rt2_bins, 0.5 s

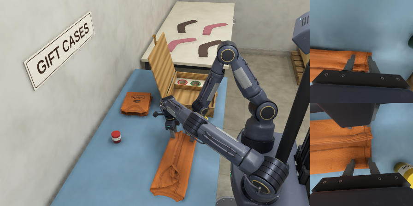R 392 -181 21, 14 0 -99, -5 -100 -1, 40. L 500 -189 20, -14 0 -99, -5 -100 1, 39. Base. Camera 280 912 1113, 22 -76 -61, -97 -25 -5

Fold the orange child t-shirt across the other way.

0 128 128 127 128 128 128 176 128 128 124 128 128 128 173 128 128 128
